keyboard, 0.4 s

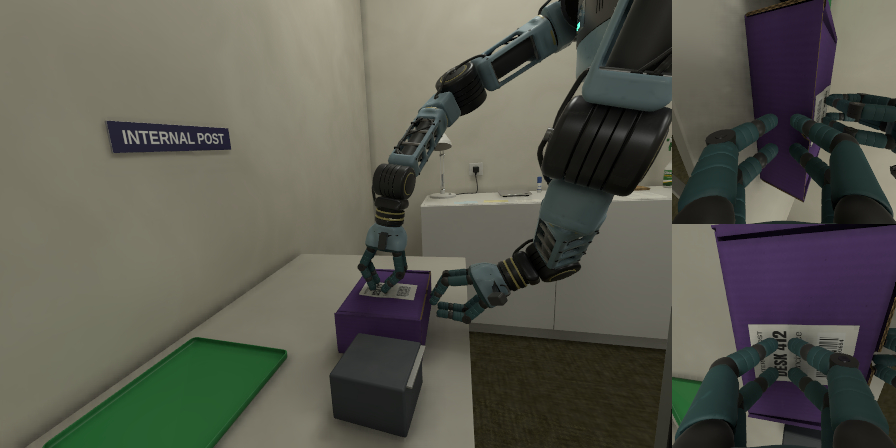R 74 280 687, -17 98 6, 93 18 -33, 9, tips 19 -14 131, 19 12 131, -19 12 131, -19 -14 131. L 188 318 647, -84 45 30, -42 -89 15, 12, tips 19 14 131, 19 -14 131, -19 -14 131, -19 14 131. Base. Camera 382, -2 20 98, 100 9 0

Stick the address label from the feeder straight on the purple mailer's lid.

R> d17 s5 z13 index 0 1 0 middle 0 1 0
